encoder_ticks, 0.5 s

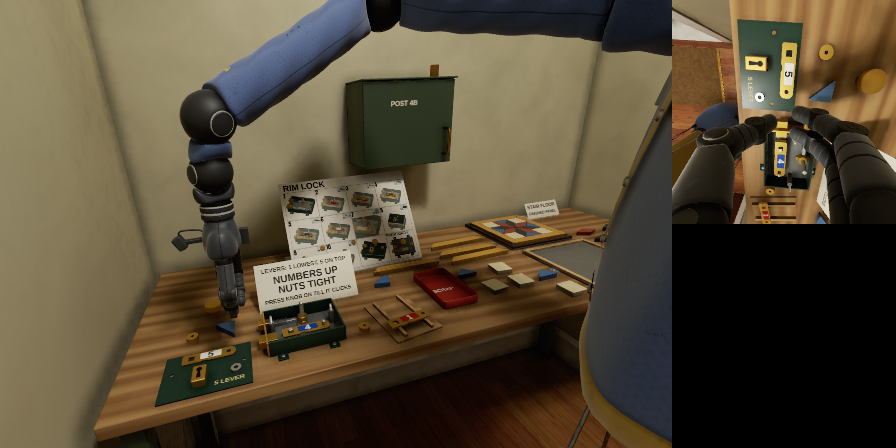R joints 104 1 -122 92 -56 15 -149, 723 159 119, -4 3 -100, 86 -51 -5, 17, tips 0 -20 176, 15 19 178, -15 19 178. Torso joints 723. Base. Camera 160 427 484, 66 -68 -34, -73 -68 -5
3235,2059,660,3091,1409,2223,358,17,0,-20,176,15,19,178,-15,19,178,723,0,0,2048

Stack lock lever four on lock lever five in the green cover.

3246,2182,626,3279,1434,2132,387,17,0,-20,176,15,18,178,-15,19,178,723,0,0,2048
